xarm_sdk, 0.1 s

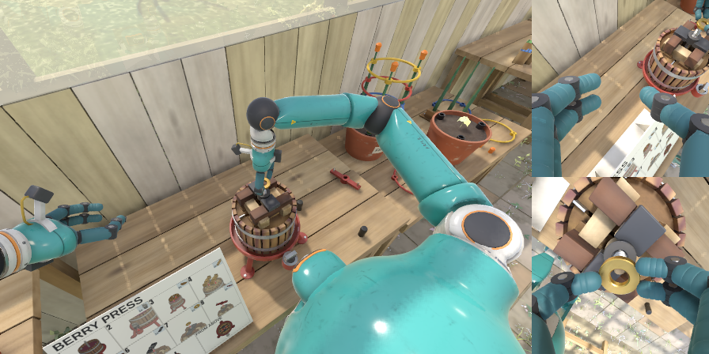R 450 -57 348, 0 2 -100, 71 -71 -1, 29, tips 0 -25 129, 12 21 131, -12 22 130. L 446 303 493, 50 -59 -64, -77 -64 -1, 37, tips 0 28 145, 12 -26 146, -12 -26 146. Base. Camera 58 182 905, 55 -35 -75, -55 -84 -1
right.set_servo_cartesian([449.6, -56.7, 348.3, -179.3, -0.7, 44.9])
right.set_gripper_position(198)
right.move_thumb(0.0, -25.1, 129.4)
right.move_index(11.5, 20.9, 130.7)
right.move_middle(-11.5, 21.8, 130.3)
left.set_servo_cartesian([446.4, 303.4, 492.7, -179.3, -50.2, -50.7])
left.set_gripper_position(249)
left.move_thumb(0.0, 27.6, 145.1)
left.move_index(11.5, -26.5, 146.4)
left.move_middle(-11.5, -26.5, 146.4)
base.move(0.0, 0.0, 0.0)

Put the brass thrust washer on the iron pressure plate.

right.set_servo_cartesian([449.5, -55.7, 344.3, -179.4, -0.7, 44.8])
right.set_gripper_position(99)
right.move_thumb(0.0, -21.7, 127.7)
right.move_index(11.5, 17.4, 129.5)
right.move_middle(-11.5, 18.4, 129.1)
left.set_servo_cartesian([446.4, 303.5, 492.7, -179.3, -50.2, -50.7])
left.move_thumb(0.0, 27.7, 145.1)
left.move_index(11.5, -26.6, 146.3)
left.move_middle(-11.5, -26.6, 146.3)
base.move(-0.1, 0.0, 0.0)
